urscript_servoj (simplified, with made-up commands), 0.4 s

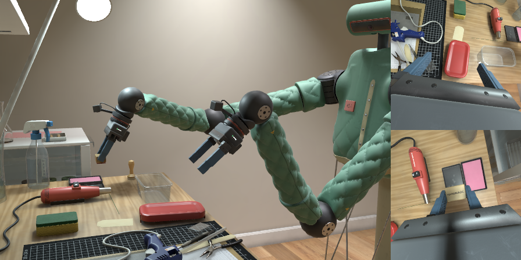R joints 72 20 -57 68 -136 83 38, 1082 -121 106, 50 -1 -87, -2 -100 0, 43. L joints 37 -10 11 112 -2 -101 161, 878 252 151, 73 -10 -68, -14 -99 0, 110. Torso joints 526. Camera 1236 1237 395, -33 -93 -15, -94 33 0
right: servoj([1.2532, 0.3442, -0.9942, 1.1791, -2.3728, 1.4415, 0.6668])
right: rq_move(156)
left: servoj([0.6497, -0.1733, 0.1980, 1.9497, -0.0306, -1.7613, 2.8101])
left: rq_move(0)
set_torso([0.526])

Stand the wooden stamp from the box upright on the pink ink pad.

right: servoj([1.2562, 0.3464, -0.9921, 1.0273, -2.3549, 1.3327, 0.5560])
right: rq_move(179)
